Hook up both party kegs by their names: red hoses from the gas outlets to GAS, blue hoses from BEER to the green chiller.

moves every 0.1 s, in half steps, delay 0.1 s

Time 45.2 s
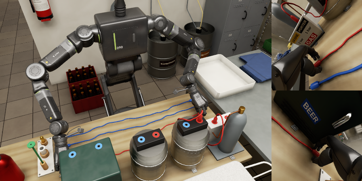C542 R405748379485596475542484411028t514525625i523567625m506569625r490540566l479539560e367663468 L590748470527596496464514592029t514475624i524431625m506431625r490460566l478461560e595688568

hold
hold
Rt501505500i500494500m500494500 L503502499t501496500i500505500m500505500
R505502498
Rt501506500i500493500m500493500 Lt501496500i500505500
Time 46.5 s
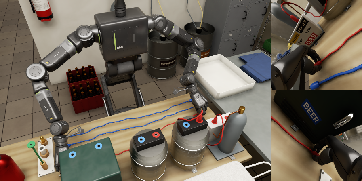C542 R406748379485596476542484411011t514532624i524558626m506558625r490540564l479539558e367663467 L590748470527596497464514592013t514470625i524442625m506441625r490460566l478461560e595688568

Rt503519493i498489496m500491496r500500497l501501497 Lt503477492i498511496m499510496l501500497
Rt503516495i498490497m500492497r500500497 Li498512496m499510496r500500497
R501494504t503519493i497489496m500491496r500500497l500500498 L500494500t502485495i498508497m500507497r500500497l501500497
R498488512t503522492i497488495m499490495r500500497l500500498 L498484499t502483495i498509497m500508497e508490496
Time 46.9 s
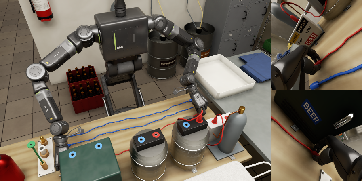C542 R406748379485596476543484411011t514532624i524558626m506558625r490540560l479540555e367663467 L590748470527596497464514592011t514468624i524442625m506442625r491460562l479461557e595688568

R493476525t503519494i498489496m499491496l500500498 L496466499t502485495i498508497m500507497r500500497l500500498
R486462540t502517495m500492497r500501498l500501498 L492446497l500500498
R488450557t502516495i499490497m500493497l500501498 L494432498497498503500r499500497l500500498
R494440572501500498500 L499422496489494507500r499499498l500499498
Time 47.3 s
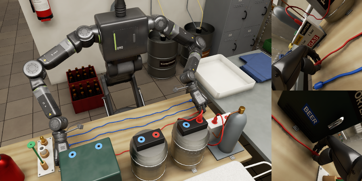C542 R404742385485596476543484411011t514532624i524558626m506558625r490541557l479541552e361659473 L589740470527596496463514592011t515468624i524442625m506442625r491460559l479461553e597685567

R506436579502502494500i498491497r499501499l500501499 L506418496484490509500
R520436575503504492500t503519494i497490496m500492496 L510420497481486512500
R539438565502504488500t503521493i497489496m500491496r500501499 L516424497478484515500r500499499l500499499
R557440556503504486500t503523492i497487495m499490495r500502499 L520430497474484519500
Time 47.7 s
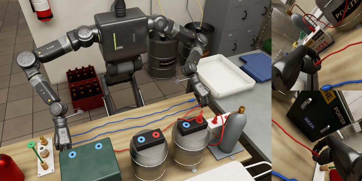C542 R407730400489597476540483410011t514532624i524558626m507558625r490541556l478542551e353651482 L590724469520597486455522586011t515468624i524442625m506442625r490459557l478459552e600680570

R573442547504506482500 L522434497472482520500e516460527
R587446537505508480500t502516495i498491496m500493497 L524436498469482521500r500499499l500499499
R596448530506510477500 L524438498469480521500
R603448528506508477500m500493497e519506471 L525438496469480521500
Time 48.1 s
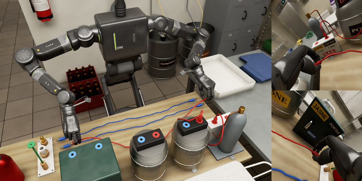C542 R420721407498598479535481408011t514532624i524558626m506558625r490543556l478542551e352650483 L593714468511595471443530577011t515468624i524442625m506442625r490458556l478458551e602674574

R603448526506508477500 L525440496469480521500
R603448526504508476500 L525444496469480521500
R603450526504510476500 L525450496470480519500
R603448528505510474500 L523456495470480519500
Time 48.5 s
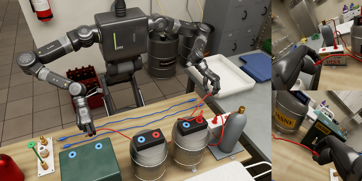C542 R440711412512598482526479406011t514532624i524558626m506558625r490543556l478542551e356652477 L597702466503589454429535562011t515468624i523442625m506442625r490458556l478458551e603668579

R603450528507510475500 L523466495469480521500
R603450528507508475500e551522450 L523474495469480521500
R605454528504508476500e559522447 L522482493469480521500
R604460530505510474500e565524447 L520488492469480521500e480540508
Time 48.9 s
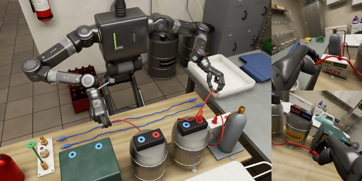C542 R461702418527595484517479404011t514532624i524558626m506558625r490543556l478542551e365657468 L602696465500578437418535544011t515468624i523442625m506442625r490458556l478458551e602668582

R605468533506510472500e573530449 L520494492469480521500
R604474535506510472500e578536453 L520498492470480519500
R604480535504512470500e587542459 L520498492470480519500
R606488537506512470500 L518500491469480521500
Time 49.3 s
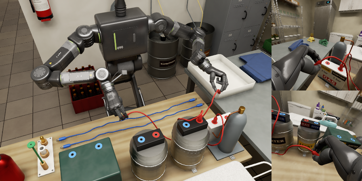C542 R482696424542589485506480402011t514532624i524558626m506558625r490543556l478542551e378662458 L606694463499563423408531526011t515468624i523442625m506442625r490458556l478458551e598677584

R607492540507512468500 L518500491469480521500
R609496541507512468500 L518500491469480521500t501485495r500499500
R608496542506512466500e603558490 L517500489470480519500
R608498542506512466500e607554497 L517500487470480519500
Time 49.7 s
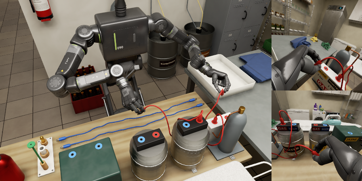C542 R506694432561578484493485401011t514532624i524558626m506558625r490543556l478542551e402675452 L610694460503545411402519506011t514468624i523442625m506442625r490457556l478458551e587694581

R608500542506512466500e608552506 L517502483471480517500
R608498542505514468500e612552514 L516508478472482518500
R606500542505514468500e611548522 L515512469476484515500
R606498542505512468500e608544530 L513518462478486514500
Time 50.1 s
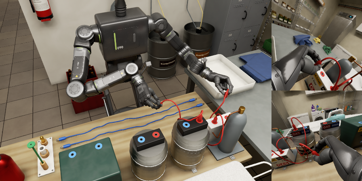C542 R527693440574564481482492402011t514532624i524558626m506558625r490543556l478542551e423684454 L614695456510529405401508492011t514468624i523442625m506442625r490457556l478458551e577705574

R599500539506510470500e598538535 L509522457484490509500
R580498532505508474500e580528532 L507526451492496506500
R554498521504506482500e555516524 L503522456
R531498513502504488500 L500514470
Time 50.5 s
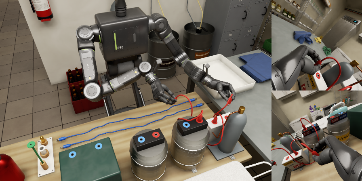C542 R543693446582552478476498403011t514532624i524558626m506558625r490543556l478542551e436689459 L616699448513522403401502487011t514468624i523442625m506442625r490457556l478458551e572710566

R513496507 L498506487
hold
L498498499
Rt501517495i499491497
R498498499
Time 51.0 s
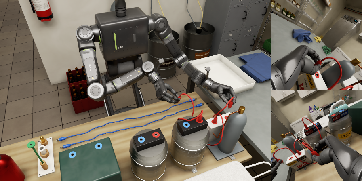C542 R546693447584550478474500403011t514532624i523558626m506558625r490543556l478542551e440691461 L616701445513522403401502488011t514468624i523442625m506442625r490457556l478458551e571711562

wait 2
L497496501
R496498501
hold
L497496501
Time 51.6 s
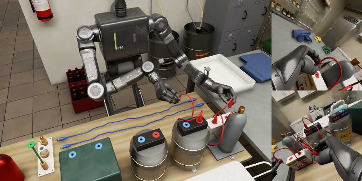C542 R546693447584550478474500403011t514532624i524558626m506558625r490543556l478542551e440691461 L616701445513522403401502487011t514468624i523442625m506442625r490457556l478458551e571711562

hold
hold
L490502481
L484508462498498499500
L478516448e476512449
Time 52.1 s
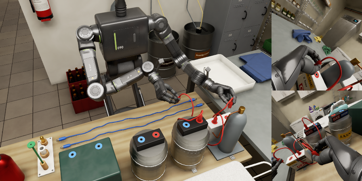C542 R546693447584550478474500403011t514532624i524558626m506558625r490543556l478542551e440691461 L615701443513522403401502487011t514468624i523442625m506442625r490457556l478458551e570711562

L479520452497498501500e477510456
L486516467
L491510484
hold
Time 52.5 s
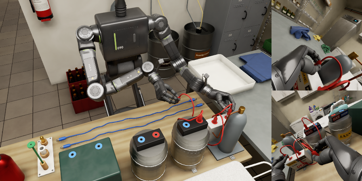C542 R546693447584550478474500403011t514532624i524558626m506558625r490543556l478542551e440691461 L613705435514521403401502486011t514468624i523442625m506442625r490457556l478458551e566713553

hold
hold
L498500499
L498504499502500501500
L498508499
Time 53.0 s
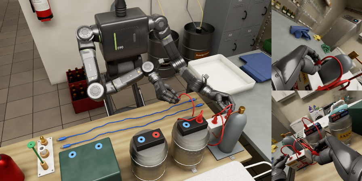C542 R546693447584550478474500403011t514532624i524558626m506558625r490543556l478542551e440691461 L613705435514521403401502486011t514468624i523442625m506442625r490457556l478458551e565713552

L497510501
hold
L497502501
hold
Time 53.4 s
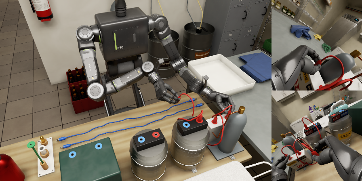C542 R546693447584550478474500403011t514532624i524558626m506558625r490543556l478542551e440691461 L613707435514522403401501486011t514468624i523442625m506442625r490457556l478458551e565714552

hold
hold
L497504501t502481494i499509497m499509496
L497512501t504471488i498515494m499514493l501501501
L496518501t504467485i497517493m499516492
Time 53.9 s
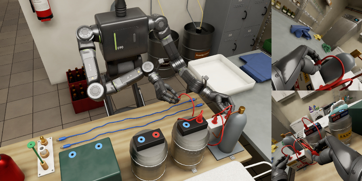C542 R546693447584550478474500403011t514532624i524558626m506558625r490543556l478542551e440691461 L613708435514522403401501486010t515467624i525442625m506442625r490457556l478458551e564714552

R498498499 L494522498t504463482i495519492m499518490
L494526498t505460478i494521490m499520488
L493528495t506457475i495524488m498523487l500499499
L491528495
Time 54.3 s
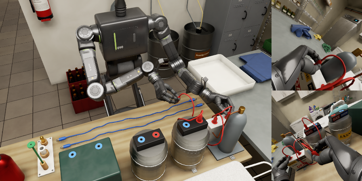C542 R546693447584550478474500403011t514532624i524558626m506558625r490543556l478542551e440691461 L612710435514521403401502486009t515466624i526442625m506442625r490457556l479459552e563715552

L491532495m499523486
L491538495t506457474m498522487
Rt500517494m500494497 L492542493
L490542492
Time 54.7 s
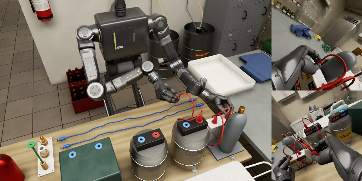C542 R546693448584550478474500403011t514532624i524558626m506558625r490543556l478542551e440691461 L612712435514520403401503486009t516465623i525441626m507441625r490457556l478458551e561715552

hold
hold
hold
L494524494e507498505
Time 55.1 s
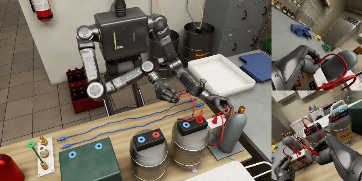C542 R546693448584550478474500403011t513533624i524558626m507559625r490543556l478542551e440691461 L612712435515519403401503486009t517464623i526440626m507440625r490457556l478458551e560716551

Rt502516495m499492497 L497514497
L499504497
L498496499
L498492499
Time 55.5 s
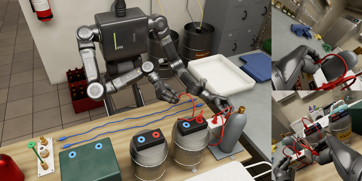C542 R546693447584550478474500403011t513533624i524558626m506559626r490543556l478542551e440691461 L612711435514521403401502486009t516464623i525441626m507440625r490457556l478458551e562715552

L498490499
L498490499
Lt507461477i495523489m498522487
Lt508460477m498523487
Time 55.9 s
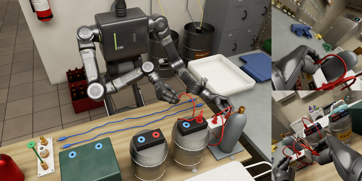C542 R546693447584550478474500403011t513533624i524558626m506559626r490543556l478542551e440691461 L612711435514522404401501486009t514464623i524441626m507440625r490457556l478458551e563715552

Rt503516495i498490497 Lt508458474i495525488m498524486
hold
L498496499t504477490i498513495m500513494
L500504500t499500500i499500500m499500500
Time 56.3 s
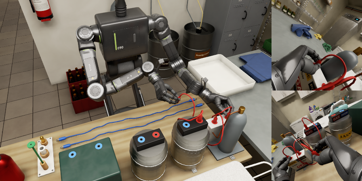C542 R546693447584550478474500403011t514533624i525558626m506559626r490543556l478542551e440691461 L612711435514522403401501486009t514465623i524441626m506440625r490457556l478458551e563715552

L500508500t500501500i499499500m499499500
Lt500501500i499498500m499498500
R490494492499504497500 L499506504i500498500m500498500
R477486481497508497500 L499502508t500501500i500497500m500497500
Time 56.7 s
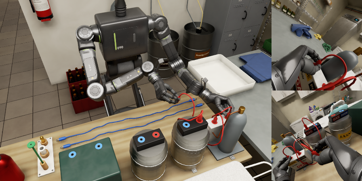C542 R546693447584550478474500403011t514533624i525558626m506559626r490543556l478542551e440691461 L612711435514521403401501486014t514468624i523438626m505438626r490457556l478458551e563715552

R456472463496514494500e472494490 L497496520t500508500i500492500m500492500r500501502l500502503
R435460445495520490500e459490485 L494490536t501509501m501494500r500502506l500501503
R421452434494526487500e451490483 L484476552500502500500t501507501i500496500r500501505l501502506
R416450430494528487500e450490485 L475458559500506500500t501502501l500501504
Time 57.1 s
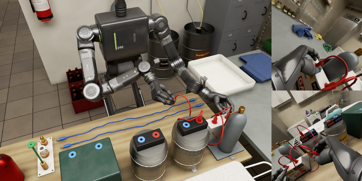C542 R537687439583545468465499407011t514533624i525558626m506559626r490543556l478542551e435690459 L612711439514522403401501486029t514475624i523431626m506432626r490459560l478459553e563715556

R416448430492526487500t503517494i497489496m500492497e452488485 L462432548503512499500r500500502l500500503
R419450429492526487500t503516495i497490496e452486487 L451414525503518499500t500499500r500500502l500500502e552468538
R417452428493526489500e451486489 L440408502504522499500e561464513
R419450429493524489500m500493497e453482490 L433408485504526499500r500500502e561460494
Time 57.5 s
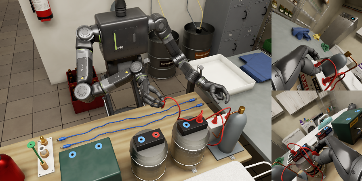C542 R520677423579536450447498415011t514532624i524558626m506558626r490543556l478542551e423687456 L603696447504523403400501496029t515476625i523431626m506432626r490459563l478460558e572710567

R418450426493522489500e451482489 L430414477505530498500l500500501
R420452427493522489500e453480490 L426422474505534498500r500500502
R426456427495520490500e457480491 L423434473507536498500r500501501
R441464428496516492500e467480492 L421444472507538498500r500501501l501501501
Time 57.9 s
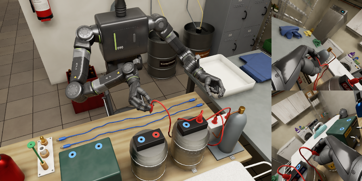C542 R506668410574529439437499423011t514532624i524558626m507558626r490543556l478542551e416685454 L590683443487527404401502514029t515476625i523431626m506432626r490459565l478460559e580704564

R455476429496514492500e476484496 L419458471507540498500
R464482428496514494500e485486495 L417466471507542498500
R481494434e498490495 L414472467509544499500
R507512445499506497500e514498496 L414474467509544499500
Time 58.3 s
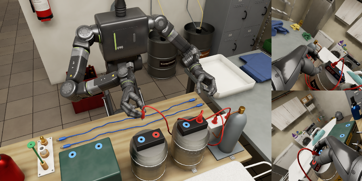C542 R498664395568524431429500429011t514532624i524558626m507558626r490543556l478542551e411681453 L572675437460532414410502543029t515476625i523431626m506432626r490460566l479461560e590694556

R522520463 L423476471506540500500
R521516478t503518494 L438480478504532499500
R512508491t503517494 L460488486503520499500
R503502499 L479492495503510499500
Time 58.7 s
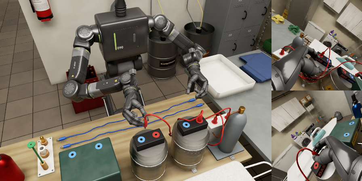C542 R501667389568524431428500430011t514532624i524558626m507559626r490543556l478542551e414681453 L559672432443535426421500561029t515476625i523431626m506432626r490460566l479461560e593689549

hold
hold
hold
hold
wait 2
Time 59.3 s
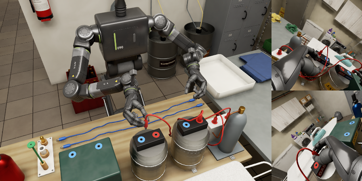C542 R501668389568524431428500430011t514532624i524558626m507558626r490543556l478542551e415681453 L559672432442536427422500562029t515476625i523431626m506432626r490460566l479461560e594689549

hold
R497498503
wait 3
R518502496
R539506491498498499500
R553516487
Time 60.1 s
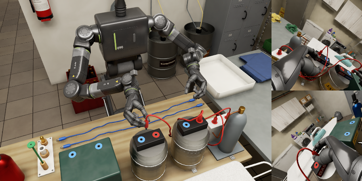C542 R505668388568524431429500430011t514532624i524558626m507558626r490543556l478542551e418682453 L558672432442536427422500562029t515476625i523431626m506432626r490460566l479461560e593689549

R547522487
R531518492
R514510496
R502504501498500499500e503496497
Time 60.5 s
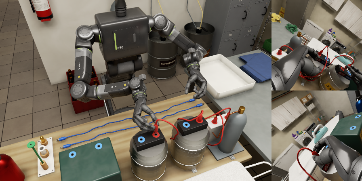C542 R512672386569524431429500429011t514532624i524558626m507558626r490543556l478542551e424683453 L559672432442536427422500562029t515476625i523431626m506432626r490460566l479461560e593689549

hold
hold
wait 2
R498498499
R496500499498500499500
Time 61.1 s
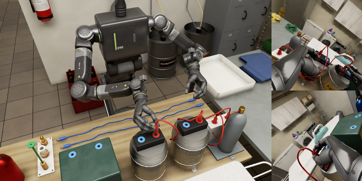C542 R512672386568523431429499430011t514532624i524558626m507558626r490543556l478542551e424682453 L559672432442536427422500562029t515476625i523431626m506432626r490460566l479461560e594689549

R496506499
R496510501
R497508501
hold
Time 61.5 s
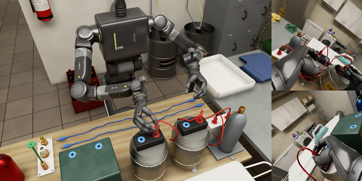C542 R512674385568522431429499430011t514532624i524558626m507558626r490543556l478542551e424683453 L559672432442536427422500562029t515476625i523431626m506432626r490460566l479461560e594689549

hold
hold
R499504502t505525490i497486494m499488494
R499512502t506534485i496481492m498484492e505516510
R499518502t506534484e505524515
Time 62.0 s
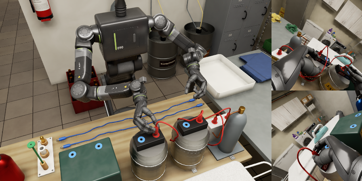C542 R512675385568522431429499430010t514533624i523558626m506558625r490543556l478542551e424684454 L559672432442536427422500562029t515476625i523431626m506432626r490460566l479461560e594689549

R499520504t506536483i497479491m499483492e507526517
R503526503t506539479i497475488m501481489
R507530505t506542476i495473487m502480489 L498498499
R508532501t504544473m501479488
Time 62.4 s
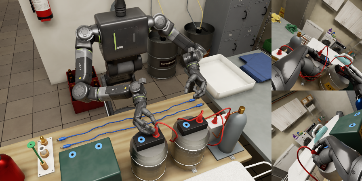C542 R512677386568522430429499430009t517534624i526559626m506557625r490543556l478542551e425687456 L558672432442536427422500562029t515476625i523431626m506432626r490460566l479461560e593689549

R510528501t504544474i492473486
R509534503t503543474i493471485
R511538504t504543474i494472486m499477486e510520514
hold
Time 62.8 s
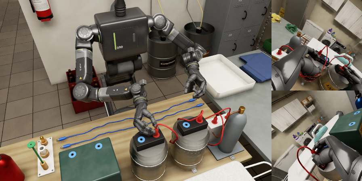C542 R512678386568520430429498430009t518536623i527560626m506558625r490543556l478542551e425688457 L558671433442536427422500562029t515476625i523431626m506432626r490460566l479461560e593689549

hold
hold
hold
R509522499
R504514499
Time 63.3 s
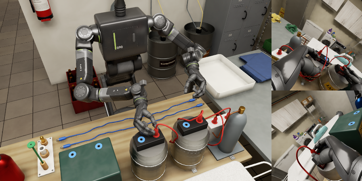C542 R512679386568520430428498430008t520537623i524561627m506559625r490543556l478542551e426689458 L558671433442536427422500562029t515476625i523431626m506432626r490460566l479461560e593689549

R503504499
R501494498
R500490500
R502488501
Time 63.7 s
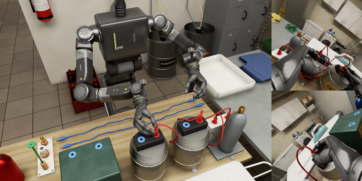C542 R512678386568522430429498430008t519536623i523561627m505558625r490543556l478542551e425689457 L558672432442536427422500562029t515476625i523431626m506432626r490460566l479461560e593689549

hold
hold
hold
R501500503493500502500
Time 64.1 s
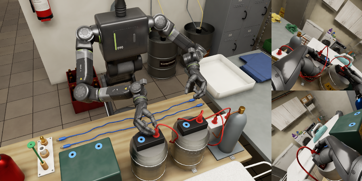C542 R512678386568523431429499430008t518536623i523560626m505559625r490543556l478542551e426689457 L558672432442536427422500562029t515476625i523431626m506432626r490460566l479461560e593689549

R501506503489500502500
R501514503490500503500
R504520501
R506526502
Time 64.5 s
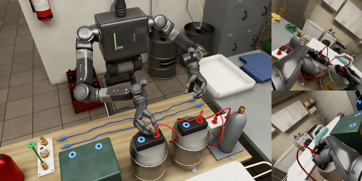C542 R512678386568520429429494430008t519537623i523561627m505558625r490543556l478542551e425690458 L558672432442536427422500562029t515476625i523431626m506432626r490460566l479461560e593689549

R508530501
R508536501
R511540500504498501500e502506505
R511540500
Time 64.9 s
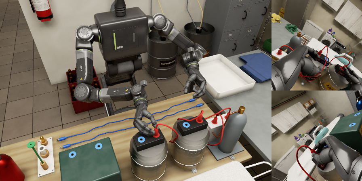C542 R512679386567518428428493431008t521538623i524562627m506559626r490543556l478542551e426690458 L558671433442536427422500562029t515476625i523431626m506432626r490460566l479461560e593689549

hold
hold
hold
R506522500
R503508499
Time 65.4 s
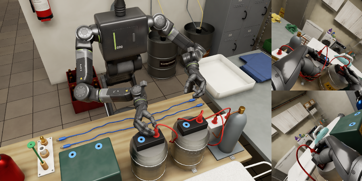C542 R512679386568517428428492431007t522538622i524562627m506559626r490543556l478542551e425690458 L558671433442536427422500562029t515476625i523431626m506432626r490460566l479461560e593689549

R502502501502498505500
R503496503498498506500
R505496504495500507500
R507498505494500506500
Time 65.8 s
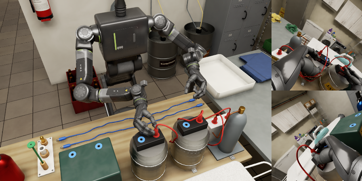C542 R512679386568519429429491430007t521538623i523562627m505559626r490543556l478542551e425690458 L558672432442536427422500562029t515476625i523431626m506432626r490460566l479461560e593689549

R507506505
R507514505497498501500
R508520503
R509526503e504504501
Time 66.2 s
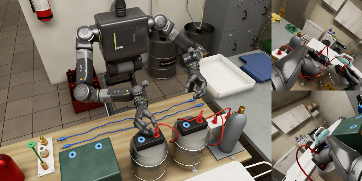C542 R512679386567519428429486431007t521538622i523562627m505559626r490543556l478542551e425690458 L558672432442536427422500562029t515476625i523431626m506432626r490460566l479461560e593689549

R509532503t502539476e503504503
R512538502
hold
hold
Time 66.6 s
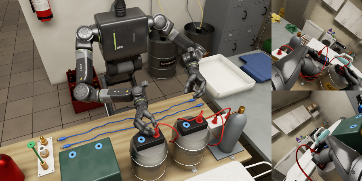C542 R512679386567517427429485431007t523539622i524563627m506559626r490543556l478542551e426690458 L558671433442536427422500562029t515476625i523431626m506432626r490460566l479461560e593689549

hold
R512534502
hold
R512532502509498503500
